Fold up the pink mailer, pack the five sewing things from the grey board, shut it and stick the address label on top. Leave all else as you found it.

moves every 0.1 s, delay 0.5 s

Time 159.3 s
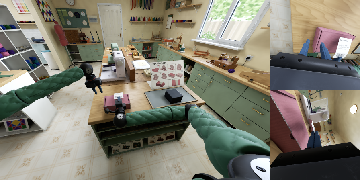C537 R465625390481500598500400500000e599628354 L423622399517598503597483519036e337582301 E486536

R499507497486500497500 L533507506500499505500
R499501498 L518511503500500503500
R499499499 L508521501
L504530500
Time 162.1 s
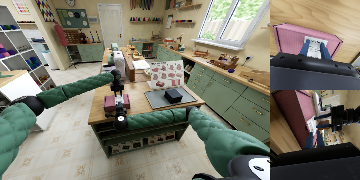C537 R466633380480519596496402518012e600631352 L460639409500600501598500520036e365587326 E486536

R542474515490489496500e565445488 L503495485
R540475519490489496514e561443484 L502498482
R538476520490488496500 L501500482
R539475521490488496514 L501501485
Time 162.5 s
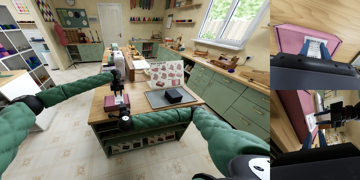C537 R473630377476524594493403523028e609627350 L460638408500600500598500520036e365585325 E486536

R540475521489488495500 L501501490
R531479516492491496514 L501505495
R514489507496496499500 L500512497
R502497501 L499513498
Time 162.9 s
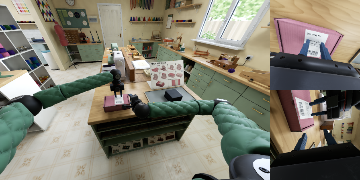C537 R490621384463539585483408535062e635606345 L461636403500600500598500520036e362585324 E486536

L498507499
L498502499
L499495498e503497503
L499490498
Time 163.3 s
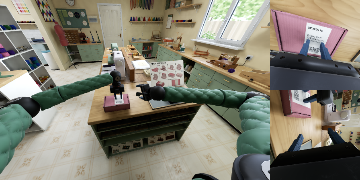C537 R506611392454552572471415543090e655585334 L461637399500600500598500520036e360587323 E486536

L500489496
L501492491
L502495486
L503498482
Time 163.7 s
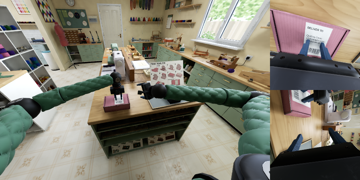C537 R506611393453553571471415544090e656584334 L461639400500600500598500520036e360587323 E486536

L503499481
L502500485
R499499499 L501501491
L501506494
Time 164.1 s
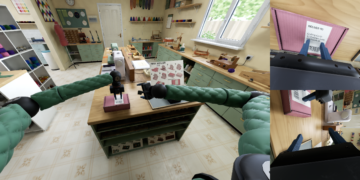C537 R506611393453553571471415544090e656584333 L462636397500600500598500520036e360586322 E486536

L500512496
L499513498
L499506499
L499492499e502495503
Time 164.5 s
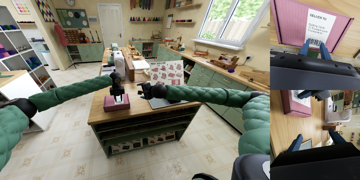C537 R506611393453553571471415544090e656584333 L463636391500600500598500520036e358587321 E486536

L498469498
L493453497
L487455495
L475465491500500500507
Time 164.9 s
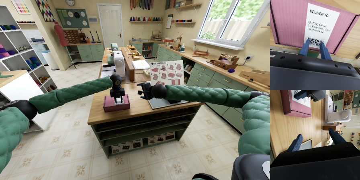C537 R506611393453553571471415544090e656584333 L463640390500600500598500520036e358589320 E486536

L461472488
L450477486500500500521e467488473
L446480484e467489470
L446481484499500500534e466490467
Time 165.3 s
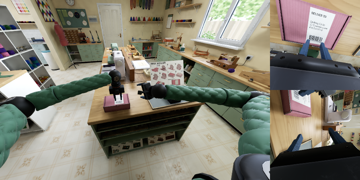C537 R506611393453553571471415544090e656584333 L462629389500600500598500520036e356583320 E486536

L445481484
L457484487
L479491493
hold
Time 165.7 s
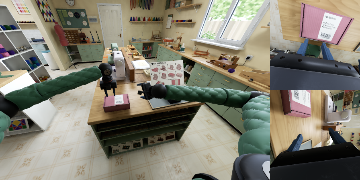C537 R506611393453553571471415544090e656584333 L447617385500600501598500520056e345577312 E486536

hold
hold
hold
hold
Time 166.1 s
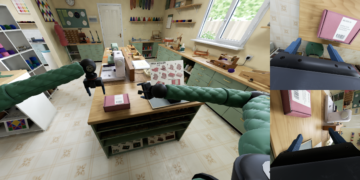C537 R507610393453553571471415544090e657584333 L426609380500600500598500520090e332572298 E486536

R498497497 L499498497
R497498497 L499498497
hold
hold
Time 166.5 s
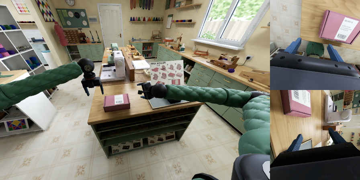C537 R507611393453553571471415544090e656584333 L425609379500600500598500520090e331572297 E486536

hold
R500498498
hold
hold
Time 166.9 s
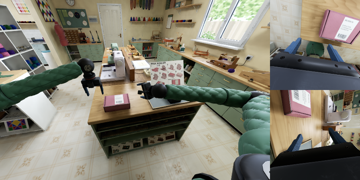C537 R506610393453553571471415544090e656584334 L425609379500600500598500520090e331572297 E486536

hold
hold
hold
hold
hold
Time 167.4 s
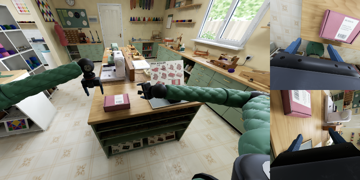C537 R506610393453553571471415544090e656584333 L425609379500600500598500520090e331572297 E486536

hold
hold
hold
hold
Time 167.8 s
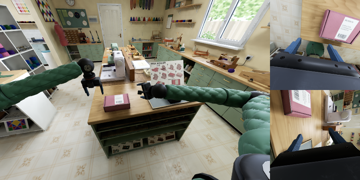C537 R506610393453553571471415544090e656584333 L425609379500600500598500520090e331572297 E486536

hold
hold
hold
hold
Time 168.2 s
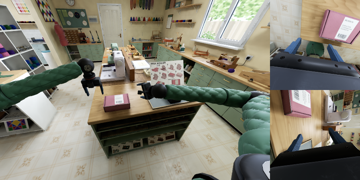C537 R506610393453553571471415544090e656584333 L425609379500600500598500520090e331572297 E486536

done
